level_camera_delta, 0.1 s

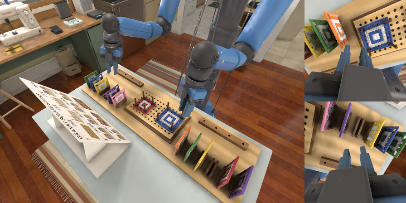R -215 479 609, -15 97 -17, -98 -13 13, 24. L 115 462 338, -13 97 -18, -30 14 94, 24. Base. Camera 634, -2 77 64, 100 2 0

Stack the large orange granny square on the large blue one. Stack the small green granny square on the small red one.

R457501517503517493500 L499499478507483499500 B500500500
